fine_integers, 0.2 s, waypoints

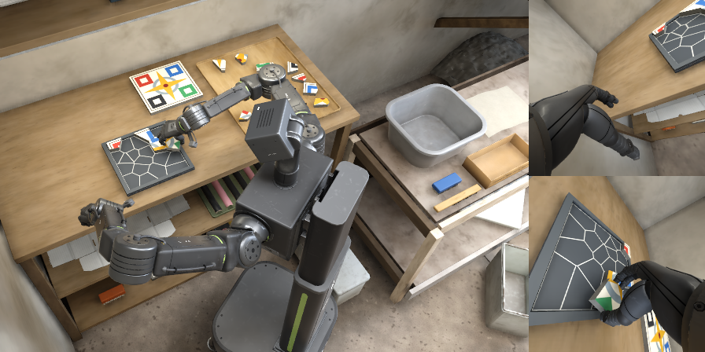R 543 -140 62, 11 -23 -97, 89 45 0, 46, tips 13 9 104, 21 68 105, 5 67 105, -9 35 47, -18 34 43. L 519 269 110, 0 -1 -100, -98 18 0, 79, tips 13 7 104, 20 -85 106, 5 -85 105, -8 -34 55, -18 -33 50. Base. Camera -242 790 1492, 25 -54 -80, -87 -48 6
54294,-13985,6169,15328,24799,-2063,4592,1295,921,10448,2052,6828,10494,483,6717,10521,-868,3472,4742,-1799,3399,4335,51917,26946,11019,20114,-24069,76,7908,1302,688,10437,1971,-8470,10562,549,-8491,10538,-822,-3392,5549,-1755,-3330,4999,0,0,0

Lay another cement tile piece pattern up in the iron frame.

56167,-9614,5281,16749,23848,-2219,3134,1290,2480,10253,1977,6067,10409,476,5830,10323,-839,3441,4791,-1760,3401,4335,51895,26984,11005,20111,-24068,81,7894,1287,738,10428,1959,-8379,10562,546,-8471,10545,-823,-3390,5585,-1824,-3339,4929,-1,7,1
